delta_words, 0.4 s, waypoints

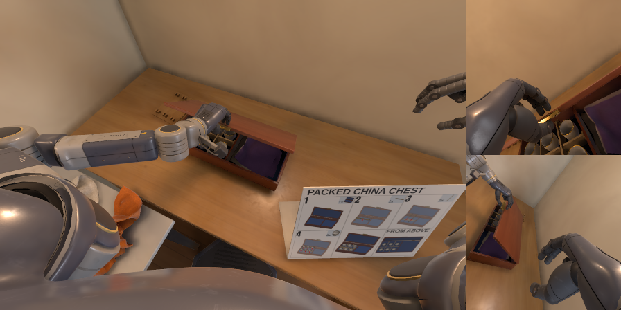R 417 278 265, -18 97 18, -69 -26 67, 42, tips 15 18 125, 24 75 125, 6 75 125, -10 40 66, -21 39 60. L -32 466 399, 21 89 40, -41 45 -79, 16, tips 15 -31 125, 24 -62 125, 7 -62 126, -10 -40 66, -21 -39 60. Base. Head 9 59. Camera 1477, 0 86 52, 100 0 0

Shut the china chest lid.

R right 0 open 1t500500500i500500500m500500500l500500500 L left 8 down 30 near 18 tipaway 2 tipright 1 close 1t500499499i500500500m500500500r500500500l500500499
